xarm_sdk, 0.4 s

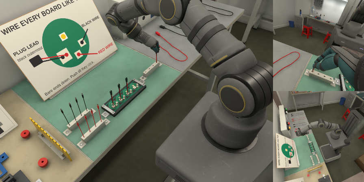R 459 -188 92, -5 -48 -87, -100 10 0, 0, tips 12 33 105, 13 46 106, 6 37 55. Base. Camera 18 404 635, 47 -49 -73, -75 -66 -4
arm.set_servo_cartesian([458.7, -188.4, 92.3, 179.8, -29.1, -95.5])
arm.set_gripper_position(0)
arm.move_thumb(12.5, 32.8, 104.9)
arm.move_index(13.5, 45.9, 106.2)
arm.move_middle(5.6, 37.3, 55.0)
base.move(0.0, 0.0, 0.0)

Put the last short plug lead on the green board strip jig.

arm.set_servo_cartesian([459.1, -181.7, 132.0, 179.9, -29.1, -95.6])
arm.move_thumb(12.8, 40.9, 102.7)
arm.move_index(14.7, 37.7, 103.6)
arm.move_middle(5.6, 37.3, 54.8)
